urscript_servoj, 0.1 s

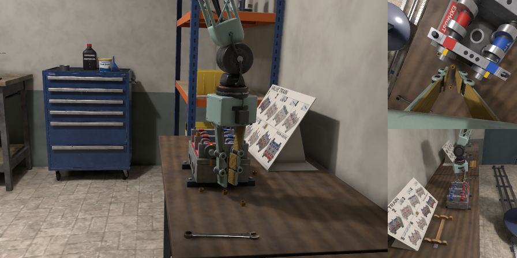R joints 87 54 104 -1 22 -108, 63 -772 58, 0 -1 -100, 36 -93 0, 23. Torso joints 224. Base. Camera -879 -543 427, 96 -13 -23, -12 -99 3
servoj([1.5263, 0.9466, 1.8129, -0.0087, 0.3765, -1.8905])
rq_move(222)
set_torso([0.224])
set_base([0.000, 0.000, 0.0000])

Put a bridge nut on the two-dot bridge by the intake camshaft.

servoj([1.5278, 0.9495, 1.8105, 0.0005, 0.3777, -1.8958])
